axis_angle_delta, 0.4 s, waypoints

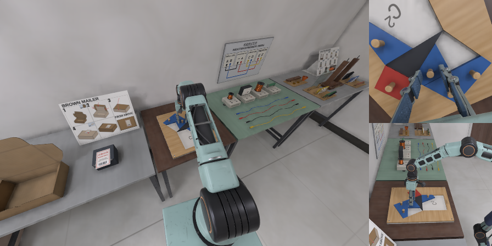R 694 -58 36, 1 0 -100, 12 99 0, 45. Base. Camera -3 114 752, 67 -18 -72, -26 -96 0

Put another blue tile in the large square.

position: 0.0 0.0 0.0; rotation: -0.58 0.01 -0.82 0.6; gripper: 0.0
base: 0.0 0.0 0.0
